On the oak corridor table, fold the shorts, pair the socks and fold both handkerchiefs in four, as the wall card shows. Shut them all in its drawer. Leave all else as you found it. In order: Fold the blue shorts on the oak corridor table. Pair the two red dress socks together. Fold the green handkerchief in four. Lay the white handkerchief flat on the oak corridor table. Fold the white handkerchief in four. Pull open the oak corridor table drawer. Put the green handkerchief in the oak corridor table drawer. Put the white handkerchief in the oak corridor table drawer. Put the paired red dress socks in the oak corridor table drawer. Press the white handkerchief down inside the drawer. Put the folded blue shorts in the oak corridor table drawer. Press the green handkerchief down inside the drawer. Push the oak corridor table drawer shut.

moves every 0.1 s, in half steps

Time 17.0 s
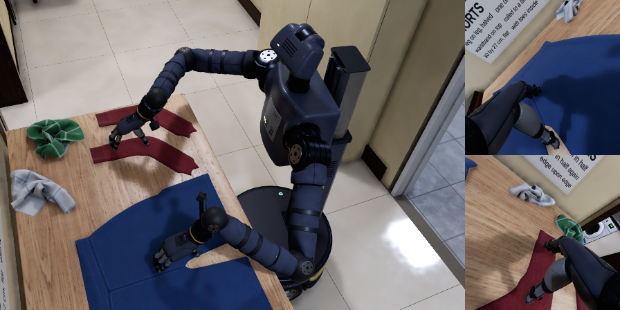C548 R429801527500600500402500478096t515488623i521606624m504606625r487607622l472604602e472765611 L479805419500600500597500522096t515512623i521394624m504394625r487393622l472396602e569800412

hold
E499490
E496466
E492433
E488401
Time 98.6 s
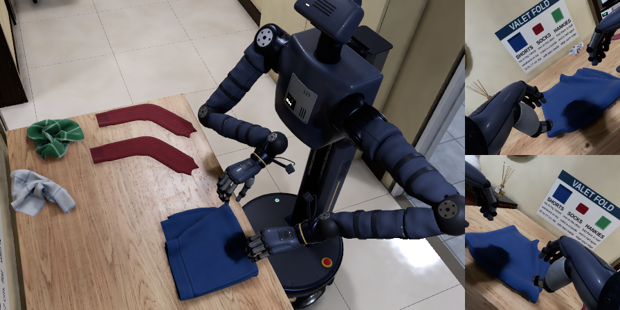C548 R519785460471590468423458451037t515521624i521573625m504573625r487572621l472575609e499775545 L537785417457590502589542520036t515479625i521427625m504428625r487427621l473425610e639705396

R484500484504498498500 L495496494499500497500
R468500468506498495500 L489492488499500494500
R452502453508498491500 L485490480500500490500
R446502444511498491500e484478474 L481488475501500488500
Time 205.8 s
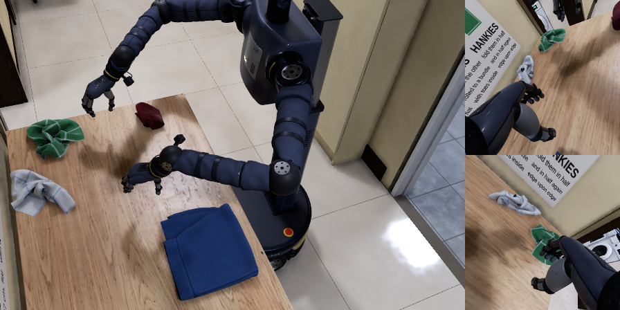C548 R400782551496600498412496453049t514515625i521579626m504579625r487579622l472582609e449733641 L450785468500600500595500470070t515496624i521411625m504411625r488411622l473408608e548725435

R482500486494502510500
R490500494
R496500499499500504500
R500500500499500502500
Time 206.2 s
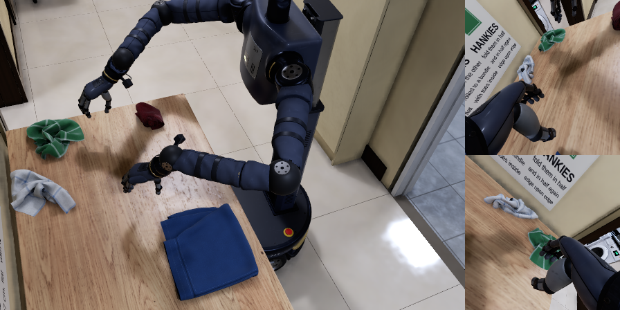C548 R398782549492600496412491454049t514515625i521579626m504579625r487579622l472582609e449734640 L450785468500600500595500470070t515496624i521411625m504411625r488411622l473408608e548725435

hold
R501500498t501505500i500495500m500496500r500496500l500496500
R491500495501508498500m500495500r500495500l500495500
R480502490501518498500i500495500m500495500r500495500l500495500
R469506486501526498500t500506499m500499500
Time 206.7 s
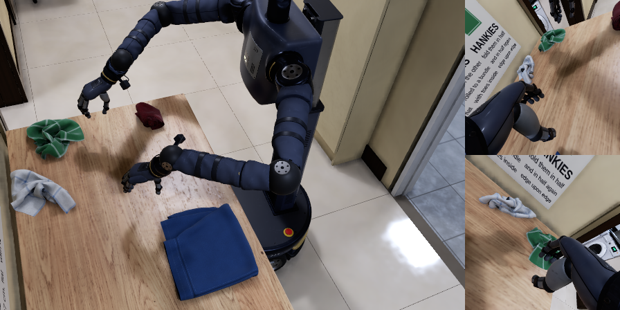C548 R396782548493600496409492459040t515519625i521575626m504575625r487575622l472577609e448735637 L450785468500600500595500470070t515496624i521411625m504411625r488411622l473408608e548725435

R465510486501532498500t500500499
R465516486501534498500t499500500m500499500
R466520489501534498500t500498500
R469524490499534497500
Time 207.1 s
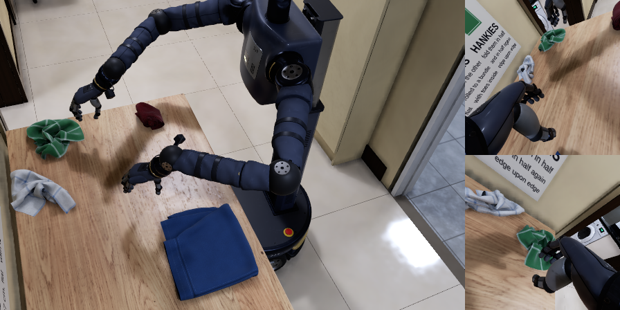C548 R388786546494600498402494482038t515520624i521574626m504574625r487574622l472576609e447736626 L450785468500600500595500470070t515496624i521411625m504411625r488411622l473408608e548725435

R472526489499534497500
R474530490501534496500e504502439
R474532490501534498500
R476532491501534498500
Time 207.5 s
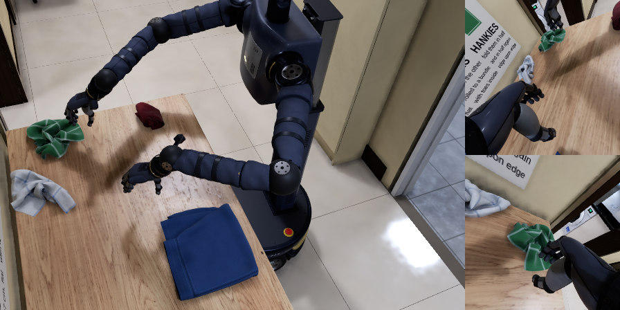C548 R382792544497600499400497507038t515520624i521573626m504573625r487574622l472576609e448737613 L450785468500600500595500470070t515496624i521411625m504411625r488411622l473408608e548725435

R481536493501532498500
R484538496501528498500
R486542499501524498500
R489544502500514500500
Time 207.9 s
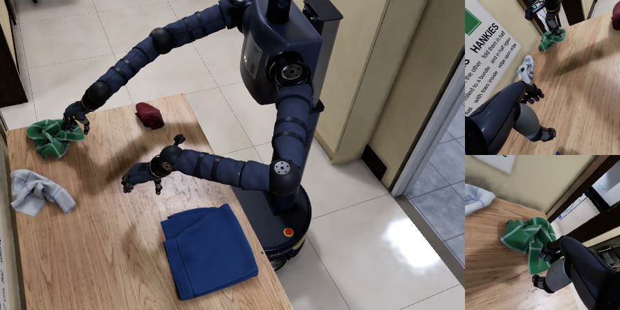C548 R379800543499600500404499528038t515520624i521573626m504573625r487574622l472576609e452740600 L450785468500600500595500470070t515496624i521411625m504411625r488411622l473408608e548725435

R490544503
R492538503
R495526502
R499514502
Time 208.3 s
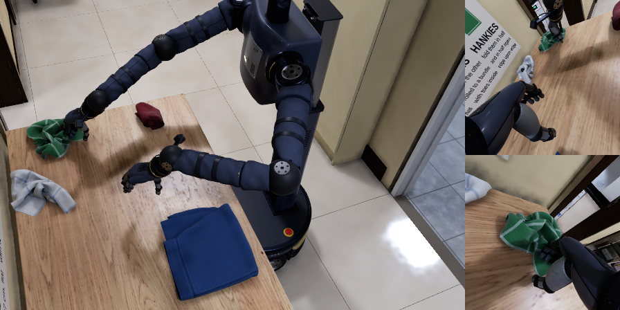C548 R377808543499600500405499530039t515520624i521573626m504573625r487574622l472576609e455742595 L450785468500600500595500470070t515496624i521411625m504411625r488411622l473408608e548725435

hold
L500500500
hold
Rt500503501i500495500m500496500r500496500l500496500
Rt500504501i500494500m500495500r500495500l500495500
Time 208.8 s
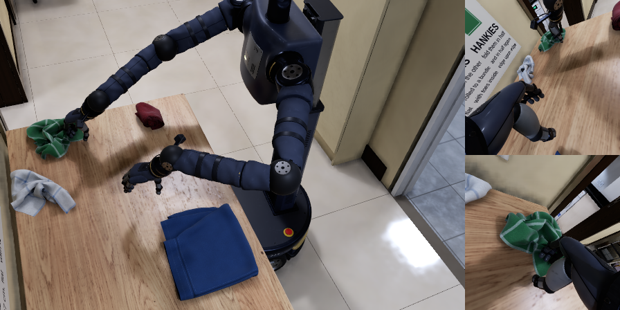C548 R377808543498600500405498530037t515520624i521573626m504572625r487573622l472575609e455742595 L451785468500600500595500470070t515496624i521411625m504411625r488411622l473408608e548725435

Rt500504500i500494500m500495500r500495500l500495500
R499508502t500506500i500494500m500495500r500495500l500495500
Rt500506500i500494500m500495500r500495500l500495500
R499508504i500494500m500495500r500495500l500495500
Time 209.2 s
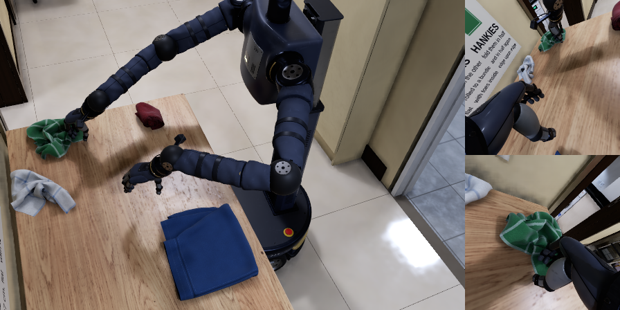C548 R377808543499600500405499530028t514522625i521564626m504565625r487566622l472568609e455742595 L451785468500600500595500470070t515496624i521411625m504411625r488411622l473408608e548725435

Rt501508499i500494499m500495500r500495500l501495500
Rt501509499i500494500m500495500r500495500l501494500
Ri500494500m500495500r500495500l500495500
Rt500508500i500495500m500495500r500495500l500495500
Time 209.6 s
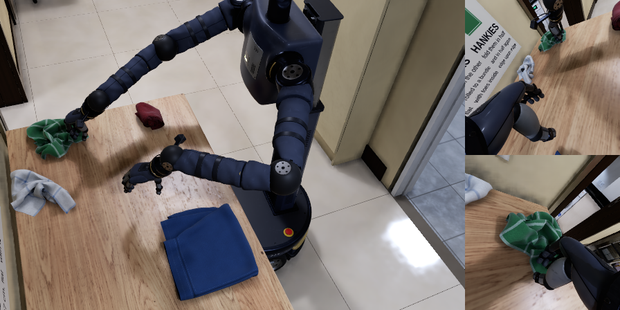C548 R377808543499600499405499530017t515527625i521557626m504559625r487560622l473562609e455742595 L451785468500600500595500470070t515496624i521411625m504411625r488411622l473408608e548725435

Ri500494500m500495500r500495500l500495500
Rt500508500i500494500m500495500r500495500l500495500
Rt500510499i500494499m500495500r500495500l500495500
Rt500511499i500494498m500495500r500494500l500495500
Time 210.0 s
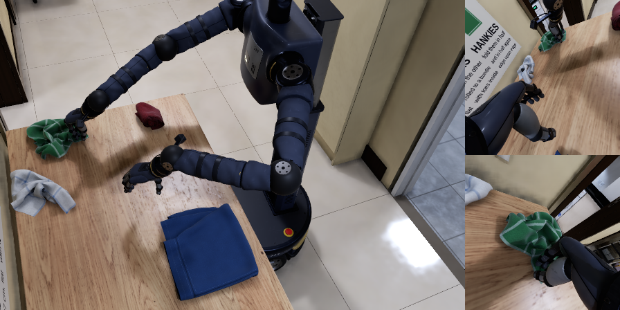C548 R377808543499600499405499530006t515531626i521550626m504553626r487554622l472556609e455742595 L451785468500600500595500470070t515496624i521411625m504411625r488411622l473408608e548725435

Rt500511499m500495500r500494500l500494500
Rt500510499m500495500r500495500l500495500
Rt500511499
Rt500512498
